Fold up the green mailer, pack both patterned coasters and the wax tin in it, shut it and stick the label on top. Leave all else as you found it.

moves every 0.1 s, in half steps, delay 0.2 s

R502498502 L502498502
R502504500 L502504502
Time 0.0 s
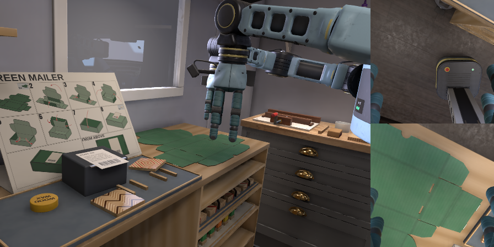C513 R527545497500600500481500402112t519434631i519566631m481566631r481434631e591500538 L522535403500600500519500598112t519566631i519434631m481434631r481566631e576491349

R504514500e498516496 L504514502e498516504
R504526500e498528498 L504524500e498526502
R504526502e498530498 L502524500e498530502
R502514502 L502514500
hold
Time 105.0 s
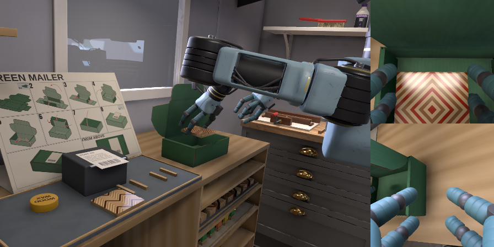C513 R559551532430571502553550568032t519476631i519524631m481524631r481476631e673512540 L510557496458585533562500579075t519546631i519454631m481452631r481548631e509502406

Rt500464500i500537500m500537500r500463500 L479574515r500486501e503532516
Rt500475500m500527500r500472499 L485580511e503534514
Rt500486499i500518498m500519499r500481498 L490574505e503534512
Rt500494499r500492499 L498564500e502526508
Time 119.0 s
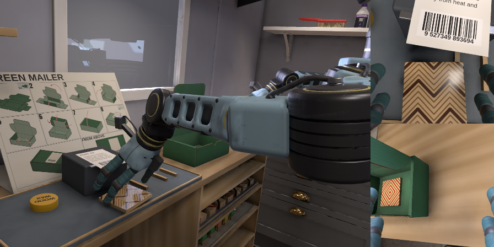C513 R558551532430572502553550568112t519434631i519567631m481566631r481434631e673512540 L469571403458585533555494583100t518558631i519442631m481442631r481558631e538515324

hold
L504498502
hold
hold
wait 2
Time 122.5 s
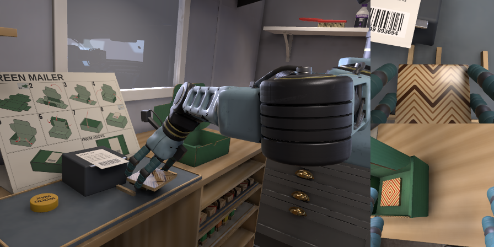C513 R558551532430572502553550568112t519434631i519567631m481566631r481434631e673512540 L484568421458585532554495584075t519545631i519454631m481453631r481550630e528513330

L558442609m500509501r500489501e423462594
Re498498502 L552442615500500500500r500489501
L548446620498500502500m500510501r500488501
L545458626496498502500m500511501
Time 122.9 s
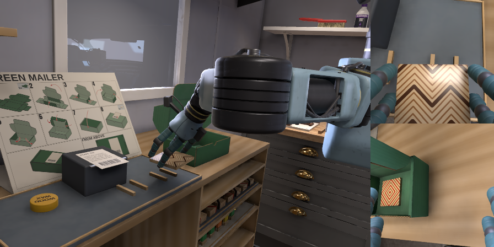C513 R558551531430572502554550568112t519434631i519567631m481566631r481434631e673512540 L493561437458585532554495584075t519545631i519454631m481452631r481549631e519509341

L543472630496498502500m500512500r500488500
L541482634496498502500r500488500
L539492636496500504500m500513500r500487500
L535500636498506504500m500514500
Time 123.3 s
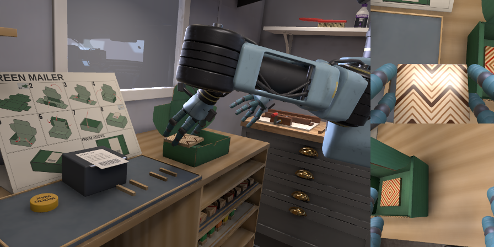C513 R558551532430572502554550568112t519434631i519567631m481566631r481434631e673512540 L501554462456585529552498585075t519545631i519454631m481452631r481548631e506499373

L533508636500514502500r500486500
L531514635502520500500m500515500
L529518627502522500500r500485500
L521514587m500516500
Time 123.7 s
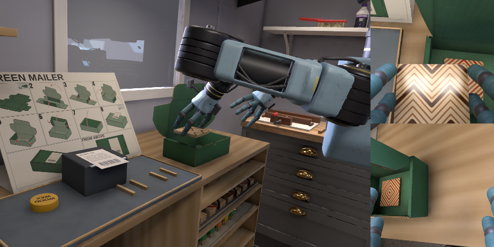C513 R558551532430572502554550568112t519434631i519567631m481566631r481434631e673512540 L507555487457585529557501582075t519545631i519454631m481452631r481548631e507499398

L510508544r500484500
Lm500517500
hold
L498498494502502500500m500518500r500483500
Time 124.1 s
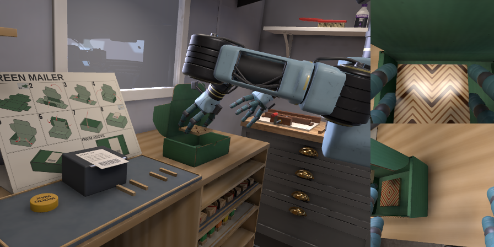C513 R559552532430572502553550568112t519434631i519567631m481566631r481434631e673512540 L510557498459585532562501579074t519545631i519454631m481452631r481548631e510500408

hold
L500498498m500519500r500482499
L500504498t500505500i500495500m500514501r500486500
L498536500r500487500
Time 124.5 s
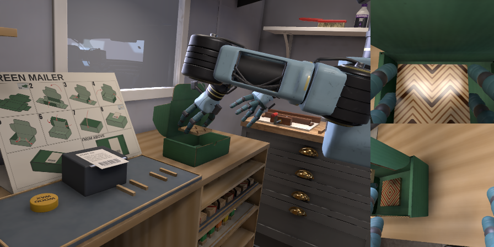C513 R558551532430571502553550568112t519434631i519567631m481566631r481434631e673512540 L510557498459585533563500578074t519545631i519454631m481452631r481548631e510501407

L494570502m500513501r500487501
L494592502r500488501
L496590500e503536514
L500570496m500512501r500488501
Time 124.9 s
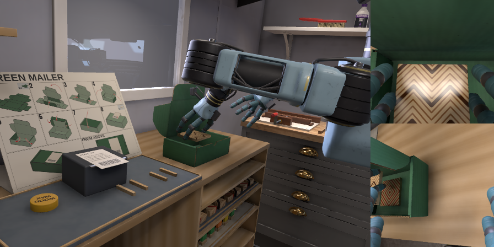C513 R559551532430571502553550568112t519434631i519567631m481566631r481434631e673512540 L509565499459585533563500578083t519550631i519450631m481452631r481548631e510503408

L502546496r500489501
L502522496
Lm500511501
Lr500489501
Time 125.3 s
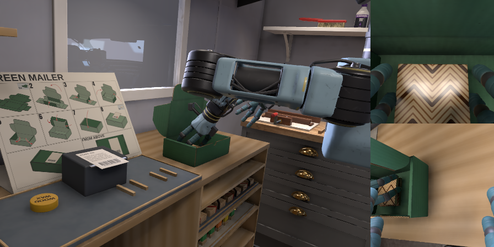C513 R559551532430571502553550568112t519434631i519567631m481566631r481434631e673512540 L509577499459585533563500578084t519550631i519450631m481452632r481549631e510509410

Lm500510500
Lm500510500r500490500
Lm500509500
Lr500491500
L500498496
L500498494m500509500
Lm500508500r500492500
hold
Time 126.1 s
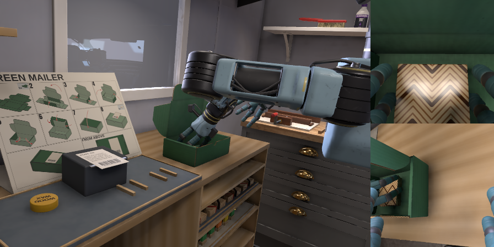C513 R558551532430571502553550568112t519434631i519567631m481566631r481434631e673512540 L509577499459585533563500578084t519550631i519450631m481452631r481548631e510509410

Lm500507501r500493501
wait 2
Lt500508500i500492500m500498501r500502501
Lm500496501r500504501
Lm500494501r500505501
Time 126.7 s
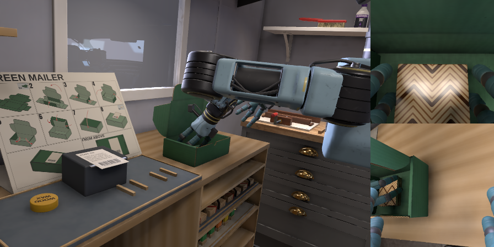C513 R558551532430571502553550568112t519434631i519567631m481566631r481434631e673512540 L509577499459585533563500578084t519550631i519450631m481451631r481549632e510509409

Lm500494500r500506500
Lm500494499r500506499
hold
hold
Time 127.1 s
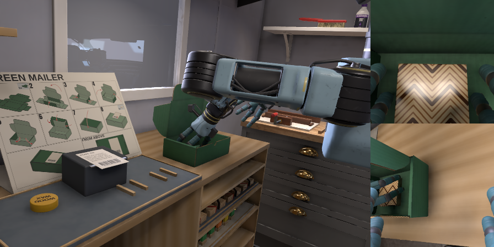C513 R559551532430571502553550568112t519434631i519567631m481566631r481434631e673512540 L509577499459585533563500578099t518558631i519442631m481445632r481555632e510509409

hold
L500494498
L500482498
L502450496
L508408492
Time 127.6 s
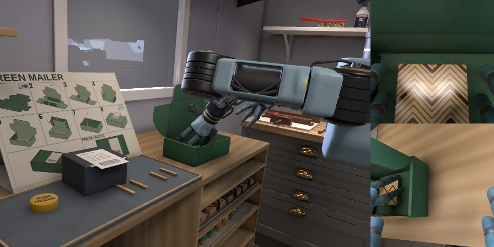C513 R558551532430571502553550568112t519434631i519567631m481566631r481434631e673512540 L509577499459585533563500578099t518558631i519442631m481442631r481558631e510509409

L511390475500496500500
L511400449500490500500
L510428417500484500500
L510456389500478500500
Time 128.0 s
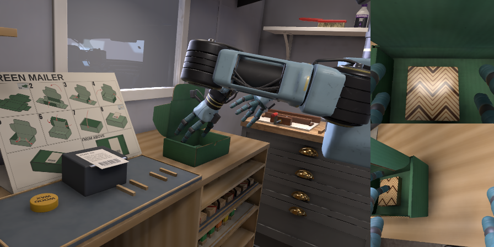C513 R558551532430571502553550568112t519434631i519567631m481566631r481434631e673512540 L510562497459585533562500579099t518558631i519442631m481442631r481558631e509503407

L499472378498478500500
L482474385498482500500
L454478394498488500500
L426486398498492500500e500500388
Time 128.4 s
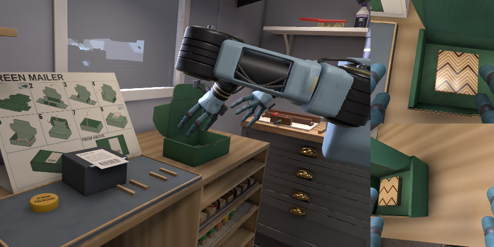C513 R558551532430571502553550568112t519434631i519567631m481566631r481434631e673512540 L510554479455584529553499585099t518558631i519442631m481442631r481558631e507498395

L406494395498492500500
L396498393498492500500
L394500394500492500500
L394500396500492500500
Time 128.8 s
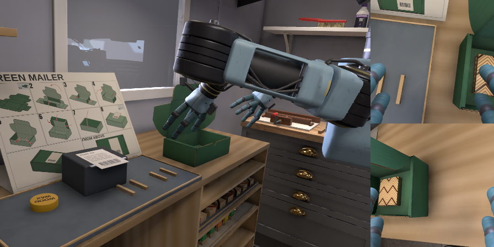C513 R558551532430571502553550568112t519434631i519567631m481566631r481434631e673512540 L497551461453585526548500588099t518558631i519442631m481442631r481558631e506498375

L396500395500492500500
L396500395498492500500
L396500395498492500500
L396498397498492500500
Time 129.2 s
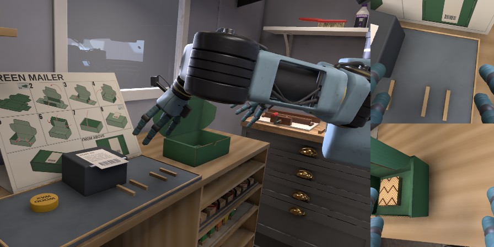C513 R558551532430571502553550568112t519434631i519567631m481566631r481434631e673512540 L479552443453585524544499590099t518558631i519442631m481442631r481558631e511503355

L396498397500490502500
L396498397500490502500e526508463
L394498396500492502500e521502473
L396498397500492502500
